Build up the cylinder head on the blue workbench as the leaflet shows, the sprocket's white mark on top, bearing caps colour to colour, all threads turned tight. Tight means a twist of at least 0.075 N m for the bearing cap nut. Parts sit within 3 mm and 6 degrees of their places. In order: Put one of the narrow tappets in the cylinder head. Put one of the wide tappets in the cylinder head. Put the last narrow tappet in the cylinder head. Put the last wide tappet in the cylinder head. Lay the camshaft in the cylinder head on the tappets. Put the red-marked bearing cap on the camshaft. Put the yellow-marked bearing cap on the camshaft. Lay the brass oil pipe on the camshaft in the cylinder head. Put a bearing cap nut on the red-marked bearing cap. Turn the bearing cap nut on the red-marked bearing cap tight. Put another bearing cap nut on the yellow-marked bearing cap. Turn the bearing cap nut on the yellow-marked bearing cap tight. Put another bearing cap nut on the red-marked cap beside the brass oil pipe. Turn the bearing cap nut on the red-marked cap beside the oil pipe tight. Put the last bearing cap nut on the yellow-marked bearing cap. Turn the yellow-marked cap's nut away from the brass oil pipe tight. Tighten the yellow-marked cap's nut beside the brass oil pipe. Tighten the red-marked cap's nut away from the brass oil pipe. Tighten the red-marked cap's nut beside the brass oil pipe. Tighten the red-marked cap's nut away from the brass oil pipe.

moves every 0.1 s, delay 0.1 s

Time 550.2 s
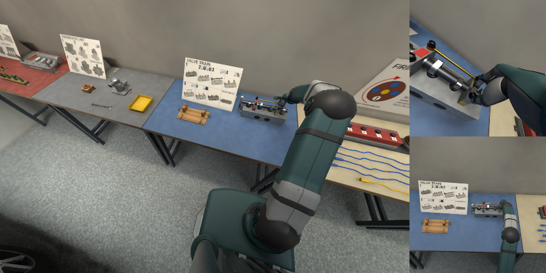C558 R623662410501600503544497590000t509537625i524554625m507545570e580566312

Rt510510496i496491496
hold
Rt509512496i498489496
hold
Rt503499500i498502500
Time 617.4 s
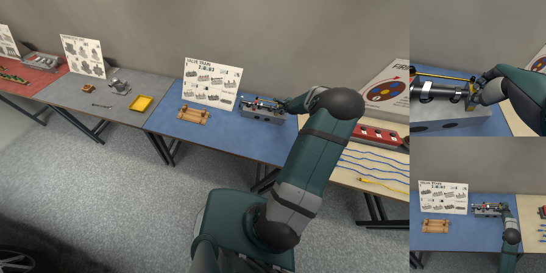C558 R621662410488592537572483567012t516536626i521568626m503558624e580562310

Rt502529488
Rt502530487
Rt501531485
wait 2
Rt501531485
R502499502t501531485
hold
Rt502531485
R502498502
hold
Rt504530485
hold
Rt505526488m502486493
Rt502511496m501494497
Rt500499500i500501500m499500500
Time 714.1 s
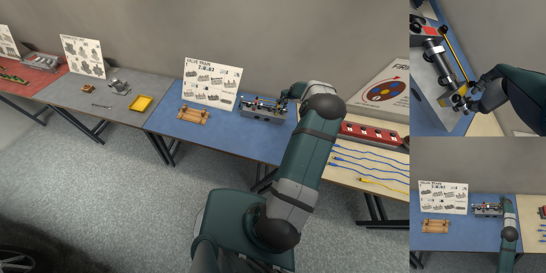C558 R629660417529596499508498600024t515521624i521549620m504573625e581572316

hold
hold
hold
R500495500t500506500i500518506m500496500
R500491500
R500491500m500496500
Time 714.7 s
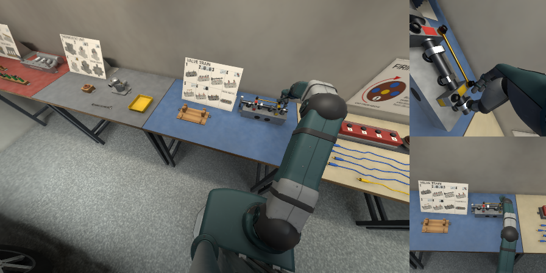C558 R630659417529596499508498600025t515524625i521558623m504571625e581571316

R500494501i500503500m500501500
R499497503i500501500m500497500
R498499505
R498499507
R498499508500500501500
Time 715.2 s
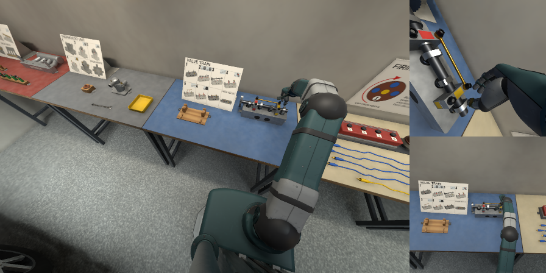C558 R629657418529596500508498600024t515527624i521566625m504567625e581571316

R497500507
R497501507
R498503505
R499506503
R499508501
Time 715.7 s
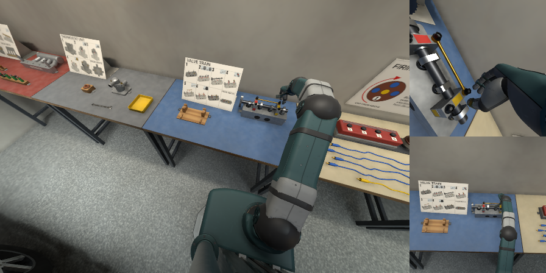C558 R628657422528596499508498600024t515527624i521566625m504566625e581574318

R500507501
R500504500
R500502500
hold
hold
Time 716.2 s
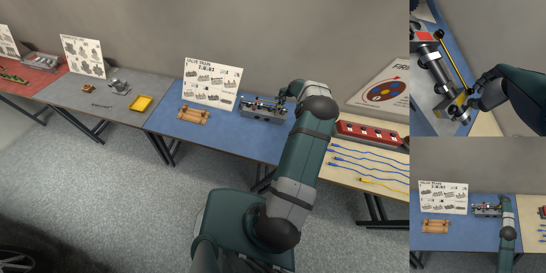C558 R628660422528596500508498600024t515527624i521566625m504566625e581576319

hold
Ri500492500
Ri500484495
Ri500484495
Ri499485494
Ri499485494
Ri499485493
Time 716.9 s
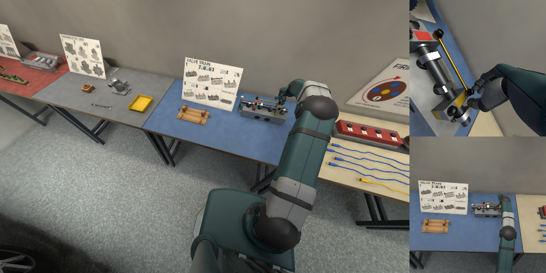C558 R628660422528596500508498600020t515527624i522558624m504566625e581576318

hold
Ri497485493
hold
hold
R499499495
R500499494
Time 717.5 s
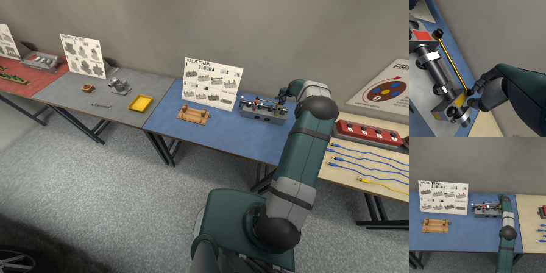C558 R628660422528596500508498600019t515527624i521557624m504566625e581576318

R501499492
R501499491
R501499491i499484493
R501499490
R502500490
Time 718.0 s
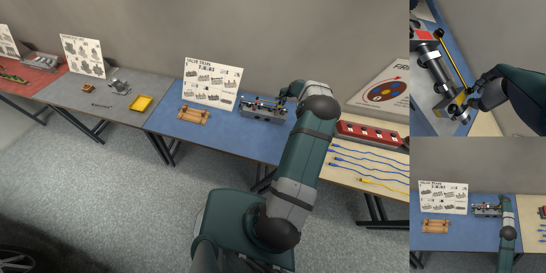C558 R629660421528596500508498600021t515527624i522562625m504566625e581574317

R502500490
R502500489499501500500
R502501489
R499500491
R499499496
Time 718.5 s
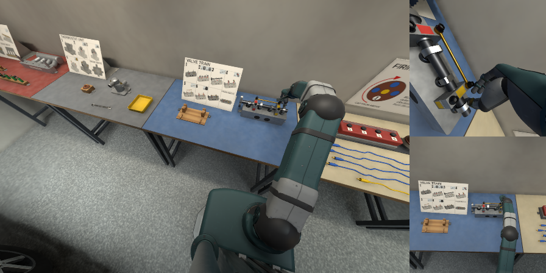C558 R630660418528596499509498600014t515527624i521547619m504566625e581573317

R500501498
hold
R500499499
hold
R501500500
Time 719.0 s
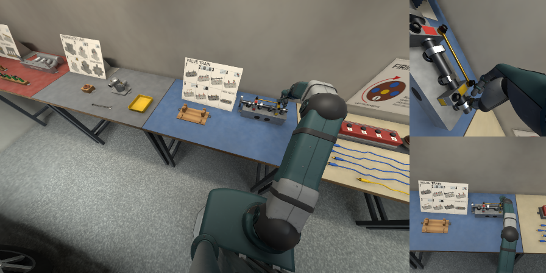C558 R630660417528596499509498600012t515527624i521543617m504566625e581571316

hold
R500498500t500496500i500526508m500504500
R500493500
R500490499t500497500
R500491499500501501500i500507501
